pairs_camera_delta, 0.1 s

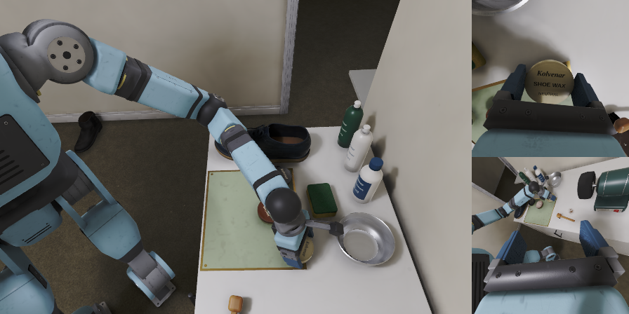R -234 267 265, 74 -13 66, 42 86 -30, 94. L 161 226 770, 34 70 63, -44 71 -55, 78. Camera 781, -6 -64 -77

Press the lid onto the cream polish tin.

R: position x=-1 y=+0 z=+0 | L: position x=+0 y=+0 z=+0 grip=-12
